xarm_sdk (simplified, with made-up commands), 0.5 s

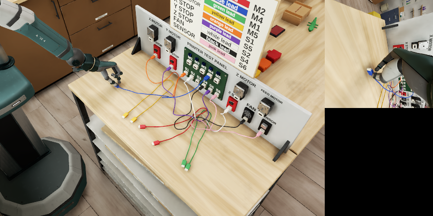R 321 507 27, 53 9 -84, -18 98 -1, 0, tips 15 35 124, 16 56 125, 6 43 74. Base. Camera 1142 22 1009, -45 42 -78, 69 72 -1
arm.set_servo_cartesian([321.4, 506.8, 26.8, -179.6, 32.8, -169.7])
arm.set_gripper_position(0)
arm.move_thumb(15.3, 35.0, 123.7)
arm.move_index(16.2, 56.1, 125.0)
arm.move_middle(6.4, 43.3, 73.7)
base.move(0.0, 0.0, 0.0)

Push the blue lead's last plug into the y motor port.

arm.set_servo_cartesian([321.2, 506.6, 23.7, -179.6, 32.9, -169.7])
arm.move_thumb(15.5, 44.9, 121.1)
arm.move_index(17.4, 48.2, 122.5)
arm.move_middle(6.5, 43.3, 70.5)
